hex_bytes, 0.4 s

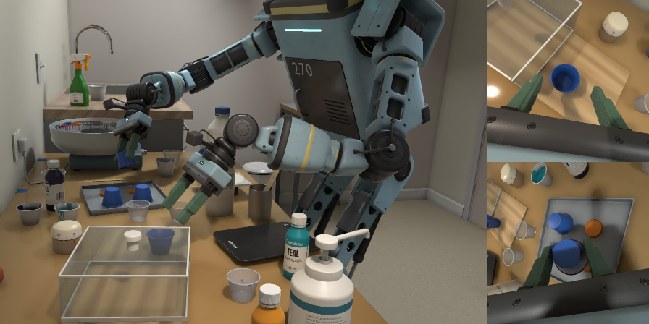R -313 323 1243, -10 75 -65, -72 39 57, 45. L -121 337 887, -60 74 -30, -48 -3 88, 74. Base. Camera 1117, 1 25 97, 100 -5 0

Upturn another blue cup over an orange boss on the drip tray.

7758F58725798915A49937CA7F881C83C7CF7EC54B800800800
